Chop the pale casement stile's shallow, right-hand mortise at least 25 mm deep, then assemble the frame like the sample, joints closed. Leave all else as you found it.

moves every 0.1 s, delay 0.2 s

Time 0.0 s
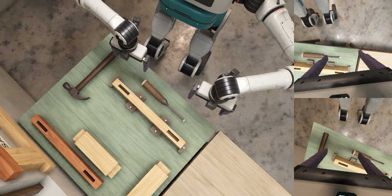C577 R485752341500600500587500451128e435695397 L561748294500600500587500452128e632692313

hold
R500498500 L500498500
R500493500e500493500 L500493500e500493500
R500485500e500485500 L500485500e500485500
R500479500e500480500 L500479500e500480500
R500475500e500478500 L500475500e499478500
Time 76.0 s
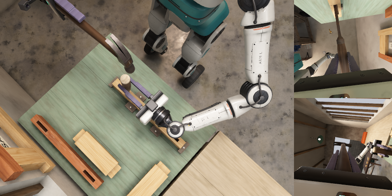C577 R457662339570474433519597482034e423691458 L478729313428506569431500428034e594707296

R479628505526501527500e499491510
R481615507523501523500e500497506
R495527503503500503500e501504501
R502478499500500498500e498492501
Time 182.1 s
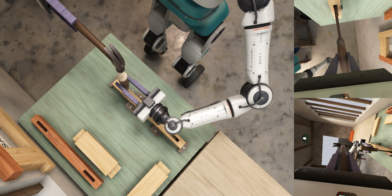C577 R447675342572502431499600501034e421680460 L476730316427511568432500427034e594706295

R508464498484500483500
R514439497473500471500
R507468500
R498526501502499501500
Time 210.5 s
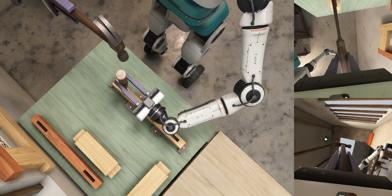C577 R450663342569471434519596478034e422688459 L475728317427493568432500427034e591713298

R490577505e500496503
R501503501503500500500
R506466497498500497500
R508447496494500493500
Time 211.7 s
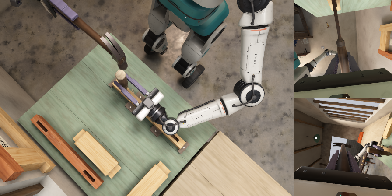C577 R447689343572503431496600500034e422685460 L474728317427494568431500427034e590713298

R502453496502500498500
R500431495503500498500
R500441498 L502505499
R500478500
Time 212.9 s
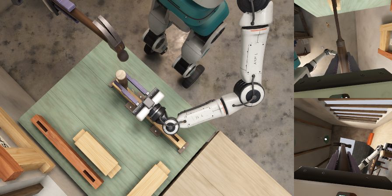C577 R451660342569469435521595477034e423689459 L475728317427494568431500427034e591713298

R489578505514500513500
R501502501500500498500
R507466497497500495500
R509447496493500492500
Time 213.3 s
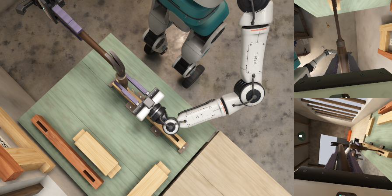C577 R446695344572499431498600497037e423689461 L474728317427494568432500427034e591713298

R510414496484500484500
R510406497481500480500
R505451499489500489500
R497518501502499503500e499495502
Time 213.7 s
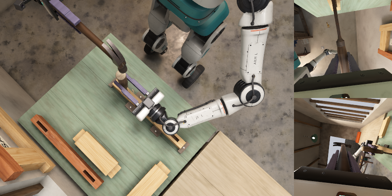C577 R450668343570476433516597482034e423689460 L474728317427494568431500427034e591713298

R487597503519500519500e499490507
R481636506528501528500e500495505
R490579505515500514500e500501500
R501499500501500499500e500500501
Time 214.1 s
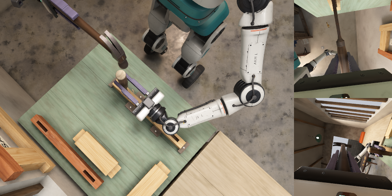C577 R448679343572490431505599491034e422686461 L474728317427494568431500427034e591713298

R502452495501501498500e497484502
R500429495502500498500e495476498
R499442498500500498500e496482496
R500479499e499495499
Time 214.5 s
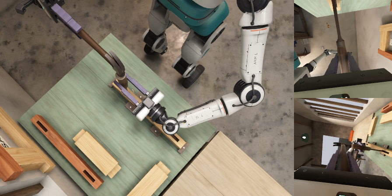C577 R446688343572499431500600499034e422685461 L474728317427494568431500427034e591713298

R499496499e500501500
Re500502499
hold
R500497500496500497500
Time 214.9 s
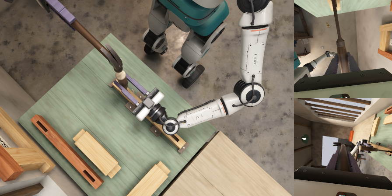C577 R446675343572502431499600502034e421680461 L474728317427494568431500427034e591713298

hold
hold
R511465499483499484500
R518441500471500473500
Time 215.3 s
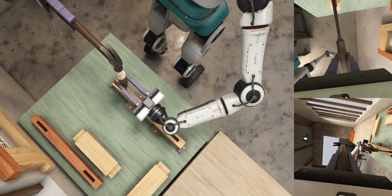C577 R446674343572501431499600500034e421680461 L474728317427494568431500427034e591713298

R510469502
R497526502502500501500
R488595502520500521500
R483635505527500529500
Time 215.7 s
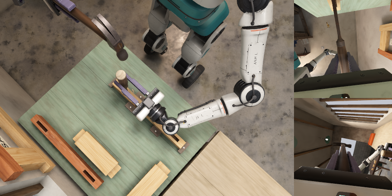C577 R451661343568467435522594475034e423689460 L475728317427494568431500427034e591713298

R489578504514500514500
R501501500500500498500
R507465497497500495500
R509446497493500492500
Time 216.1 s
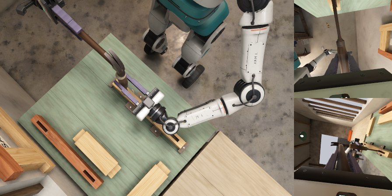C577 R446696345572498431499600496037e423690461 L474728317427494568432499427034e591713298

R510414497484500484500e498493499
R510407498480500480500e498497494
R504450499489500489500e500503495
R497518501503499503500e501501502
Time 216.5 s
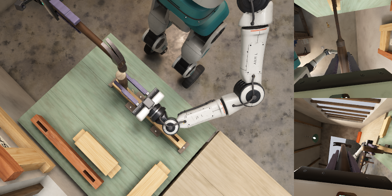C577 R449674343571480432513598485034e423688461 L474728317427494568431500427034e591713298

R487598501519500519500e500496505
R482637504527501528500e500497503
R490578504515500514500e501502501
R501498500501500498500e501502502
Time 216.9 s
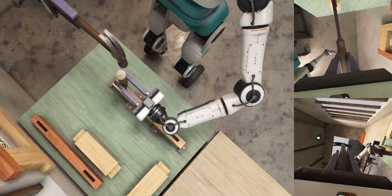C577 R448680343572489432506599490034e422686461 L474728317427494568431500427034e591713298

R502451496501501498500e497485503
R500428495502500499500e494472499
R500440498500500498500e496480498
R500478500e499495499
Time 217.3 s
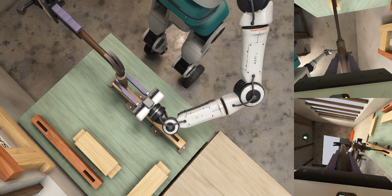C577 R446684344572498431501600498034e421682461 L474728317427494569431500427034e591713298

R499495499498500498500e500501499
Re500503498
Re500504498
R500497500e500503499
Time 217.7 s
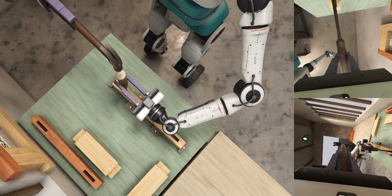C577 R446674343572501431500600501034e421680461 L474728317427494568431500427034e591713298

Re500503499
Re501505501
hold
hold
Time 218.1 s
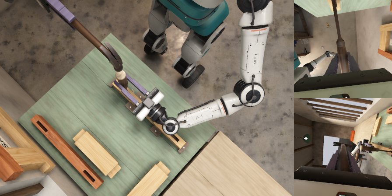C577 R446674343572500431500600500034e421680461 L474728317427494568431500427034e591713298

R512465499483500484500
R519441500471500474500
R511469502
R498525501502500501500
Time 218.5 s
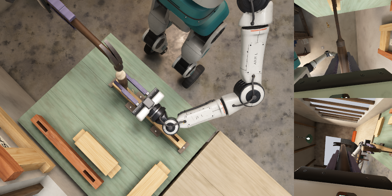C577 R448669343572489431508599492034e422682461 L474728317427494568431500427034e591713298

R488595502520500520500
R482635505527500529500
R489578504515500514500
R501501500500501498500
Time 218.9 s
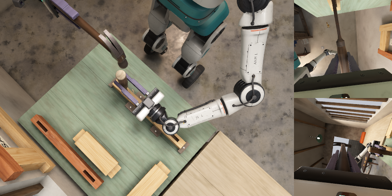C577 R448689344572499431499600498034e423687461 L474728317427494568431500427034e591713298

R507466497497501495500
R509446497493500492500
R510414497484500485500e498493498
R510407498480500480500e498498493
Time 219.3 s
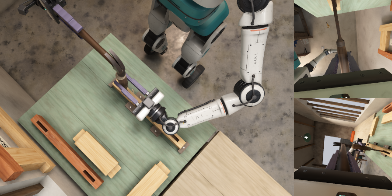C577 R447691344572495431503600495034e423689462 L474728317427494568431500427034e591713298

R505450499488499488500e500503496
R497518501503499502500e500501499
R487597501520500520500e500496505
R481636504527501529500e500497503
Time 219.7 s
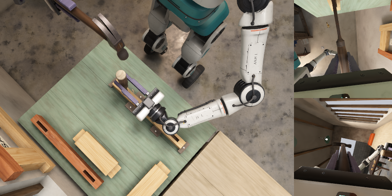C577 R451660344568467435522594475034e422688460 L475728317427494568431500427034e591713298

R489578504514500514500e501503501
R500499500501500498500e501501502
R502451496501501497500e497485502
R500428495502501498500e495475501
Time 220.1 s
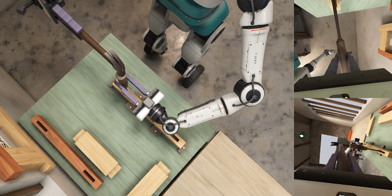C577 R446696345573500431498600498039e423688461 L474728317427494568432499427034e591713298

R500441497e496481498
R500478499e498492497
Re500501499
R499495500
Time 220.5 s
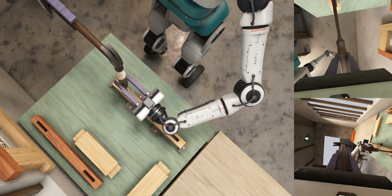C577 R446675343572499431500600499034e421681461 L475728317427494568431499427034e591713298

R501496500496499496500
hold
hold
R511465500483501484500
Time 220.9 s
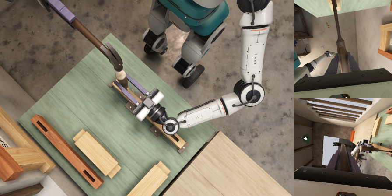C577 R446674343572500431500600500034e421680461 L474728317427494568431500427034e591713298

R518441501471501474500
R510470503
R498526501502499501500
R488595501520500520500
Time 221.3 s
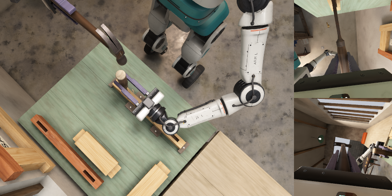C577 R450661344569471434519596478034e423687461 L474728317427494568431500427034e591713298

R483634505528501529500
R490577505515500514500
R501500500499500498500
R506466497496501495500
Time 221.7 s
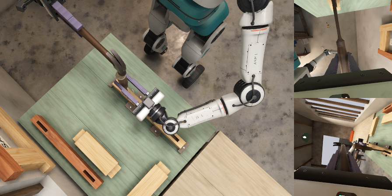C577 R447694345572503431496600500036e423687462 L474728317427494568432500427035e591713298

R508446497493500492500
R510414497484500484500e497492497
R511406497480500480500e498498493
R504451499489500489500e500503495
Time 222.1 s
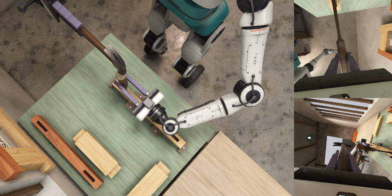C577 R448684344571489431506599491034e423689463 L474728317427494568431500427034e591713298

R497518501503499503500e501502501
R487597502520500520500e500496505
R482636504527500528500e500497503
R490578504514500514500e500501500
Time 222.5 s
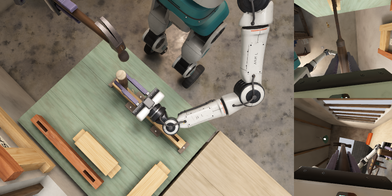C577 R451666344570474433517597480034e423687461 L475728317427494568431500427034e591713299

R500499500501501498500e500500501
R501452495502501498500e497484502
R499427494502500499500e494474497
R499440496499500498500e496481497
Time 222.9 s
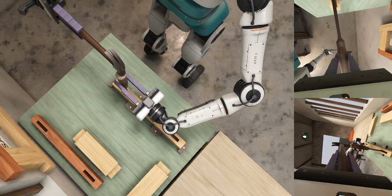C577 R446694345572497431501600496034e423688462 L474728317427494568431500427034e591713298

R500478499e498494496
Re500501499
Re500502499
R501496500497500497500e500504498
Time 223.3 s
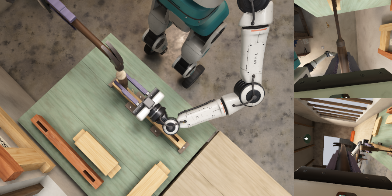C577 R446675343572500431500600501034e421680461 L474728317427494568431500427034e591713298

Re500505498
hold
R502492500495500495500
R510464498483500484500
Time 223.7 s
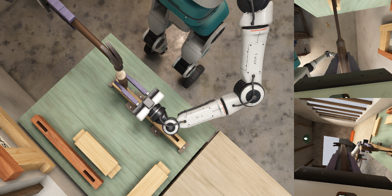C577 R446674343572500431500600500034e421680461 L474728317427494568431500427034e591713298

R516443497473500475500
R509471499483499484500
R499525501502499502500
R488595503520500521500
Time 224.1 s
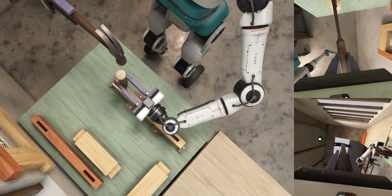C577 R450661343569471433519596479034e422687460 L474728317427494568431500427034e591713298

R483635506527501529500
R489578505514501514500
R501501500500500497500
R507466496497500495500
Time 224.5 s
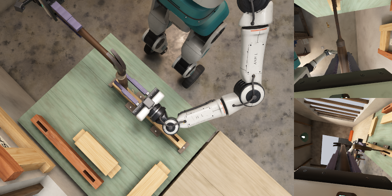C577 R446695344572502431496600499039e423689461 L474728317427494568432500427034e591713298

R509446496493500492500 L501506499
R510414497484500484500
R510406497480500479500e499500493
R504451499488500488500e499498495
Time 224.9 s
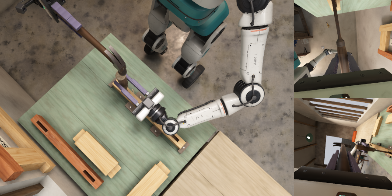C577 R448683343572491431505600492034e423689461 L474728317427494568431500427034e591713298

R497518501503500503500e500498502
R487598502520500520500e500496506
R482636505527500528500e500497503
R490578505515500514500e500501500
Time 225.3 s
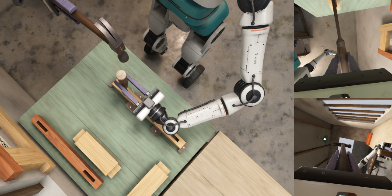C577 R449671343571481432512598485034e422686461 L474728317427494568431500427034e591713298

R501499500501500499500e500500501
R502453496501501498500e497485502
R499428495502500498500e495475499
R499441497499500498500e496481497 L501505500
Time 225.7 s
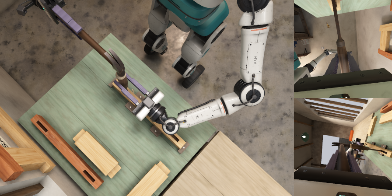C577 R446694344572498431500600497034e423688461 L474728317427494568431499427034e591713298

R500478499e499495499
Re500502499 L500506500
hold
L501506500
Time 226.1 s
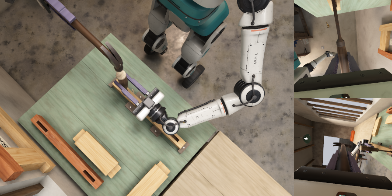C577 R446675343572501431500600501034e421680461 L474728317427494568431500427034e591713298

hold
R506480499489500490500
R517449500475500478500
R516454501476500478500
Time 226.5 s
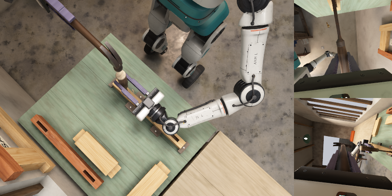C577 R446673343572498431501600499034e421681461 L474728317427494568431500427034e591713298

R504495502492499492500
R492560501512500512500
R484627504527500528500
R485615506523501523500
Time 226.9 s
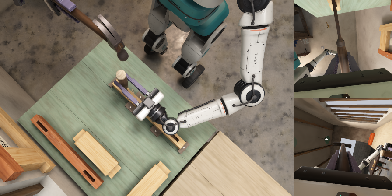C577 R451662343569469435521595477034e423689460 L475728317427494568432500427034e591713298

R496527503503500502500
R505484499499500496500
R508457495496500495500
R510428496488500489500
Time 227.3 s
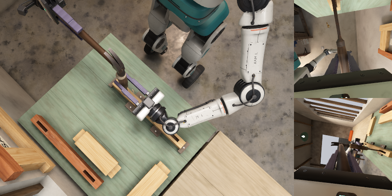C577 R446695345572497431500600496035e423690461 L474728317427494568431499427034e591713298

R511404497481500481500e498496495
R507425499484500483500e498497494
R501481500495500495500e500501498 L501505499
R492559501511500511500e501499505
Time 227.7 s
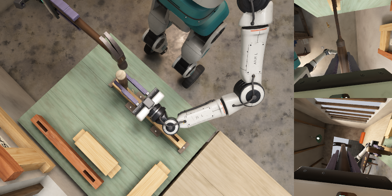C577 R450667343570474433517597481034e423688461 L474728317427494568431500427034e591713298

R483629503526500527500e500496505
R484616505523500523500e500499501
R496527503503500503500e501504501
R502475498502501498500e499492503
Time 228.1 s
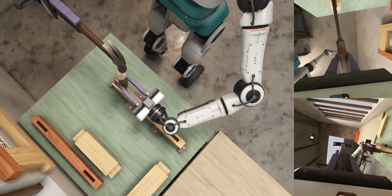C577 R447690344572501431498600499034e422685462 L474728317427494568431500427034e591713298

R501436494503500499500e495476500 L501506499
R500429496501500499500e494475496
R500462499500500500500e498489499 L501505500
R499489500e500499500
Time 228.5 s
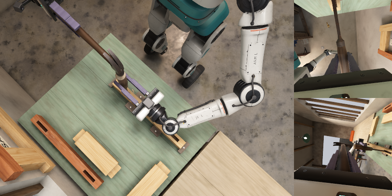C577 R446683343572498431501600499034e422684461 L474728317427494568431500427034e591713298

Re500502499
R500495499496500495500
hold
hold
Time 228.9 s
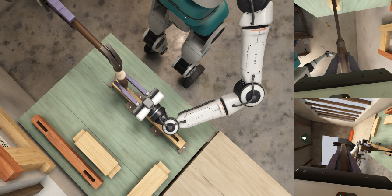C577 R446674343572502431498600501034e421680461 L474728317427494568431500427034e591713298

R512464500482500484500
R520439501470500473500
R511468503481500483500
R498525502502500502500
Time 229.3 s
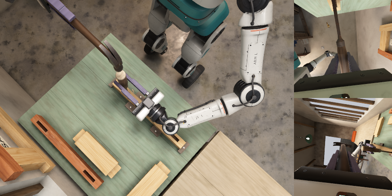C577 R448669343572489431508599491034e422683461 L474728317427494568431500427034e591713298

R488595501520500521500 L500506500
R483635504528500528500 L501506500
R489578504515500514500
R500500500501501500500
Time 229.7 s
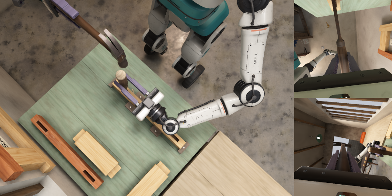C577 R449679344572489431505599490034e423687462 L474728317427494568431500427034e591713298

R506465497499501497500
R508446497494500492500
R511414498484500484500e499496499
R511406499480500480500
